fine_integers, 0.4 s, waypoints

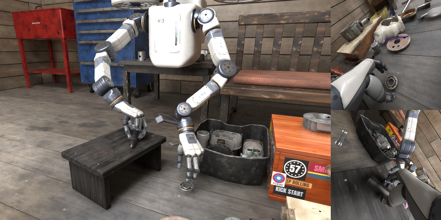R 451 17 168, 13 11 -99, -39 92 5, 23, tips 15 28 125, 24 66 126, 6 66 126, -10 40 66, -22 39 59. L 462 227 68, 9 -9 -99, -70 -71 0, 70, tips 15 -4 124, 24 -89 126, 6 -89 126, -10 -40 66, -22 -39 60. Camera 1115 432 497, -88 -38 -28, -40 92 0
45109,1743,16828,-5830,29310,1185,2324,1535,2763,12491,2422,6556,12570,616,6618,12587,-968,3982,6582,-2165,3854,5914,46199,22651,6793,28578,-11704,1825,6974,1510,-436,12431,2408,-8904,12586,590,-8916,12553,-981,-4013,6584,-2157,-3900,5970

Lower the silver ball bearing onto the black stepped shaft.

45119,1707,16806,-5826,29311,1177,525,1746,5523,11419,2201,5234,12131,523,5167,11945,-965,4033,6158,-2043,3981,5591,46246,22794,6481,28748,-11486,1737,6974,1524,-418,12429,2416,-8924,12585,588,-8937,12554,-983,-4015,6590,-2127,-3854,5949
